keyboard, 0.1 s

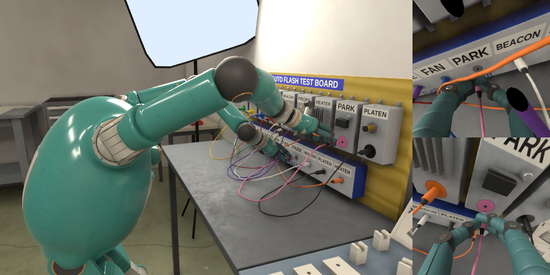R 394 254 904, 83 52 20, 43 -36 -83, 0, tips 0 -9 144, 12 -1 143, -12 15 147. L 325 383 1122, 77 55 34, 15 35 -92, 0, tips 0 7 144, 12 1 143, -12 -16 148. Base. Camera 462, 0 25 97, 100 2 0

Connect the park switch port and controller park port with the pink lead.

R> d2 w1 q1 L> d3 f1 w1
